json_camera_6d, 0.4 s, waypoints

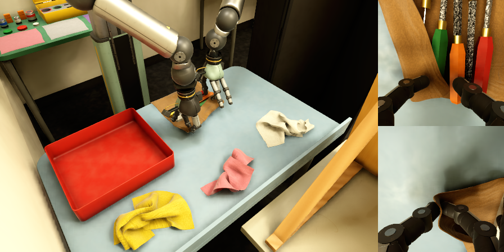R 9 5 947, 11 72 69, -59 -51 62, 0, tips 0 -9 146, 23 84 143, 0 6 148, -23 78 145. L 85 -133 1083, -5 77 64, -58 -55 61, 27, tips 0 23 145, 23 -103 129, 0 -21 146, -23 -103 129. Base. Camera 714, -2 -71 -70
{"right": {"position": [0.009, 0.005, 0.947], "rotation": [-0.798, 0.475, -0.371, -0.593, -0.508, 0.625], "gripper": 0.000, "thumb": [0.000, -0.009, 0.146], "index": [0.023, 0.084, 0.143], "middle": [0.000, 0.006, 0.148], "ring": [-0.023, 0.078, 0.145]}, "left": {"position": [0.085, -0.133, 1.083], "rotation": [-0.816, 0.340, -0.468, -0.577, -0.546, 0.608], "gripper": 0.027, "thumb": [0.000, 0.023, 0.145], "index": [0.023, -0.103, 0.129], "middle": [0.000, -0.021, 0.146], "ring": [-0.023, -0.103, 0.129]}, "base": [0.000, 0.000, 0.000]}

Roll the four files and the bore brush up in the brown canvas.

{"right": {"position": [0.009, 0.006, 0.947], "rotation": [-0.798, 0.475, -0.371, -0.593, -0.508, 0.625], "gripper": 0.000, "thumb": [0.000, 0.007, 0.138], "index": [0.023, 0.089, 0.139], "middle": [0.000, -0.021, 0.133], "ring": [-0.023, 0.078, 0.145]}, "left": {"position": [0.096, -0.127, 1.073], "rotation": [-0.818, 0.338, -0.466, -0.568, -0.606, 0.557], "gripper": 0.021, "thumb": [0.000, 0.021, 0.145], "index": [0.023, -0.102, 0.130], "middle": [0.000, -0.019, 0.146], "ring": [-0.023, -0.102, 0.130]}, "base": [0.000, 0.000, 0.000]}
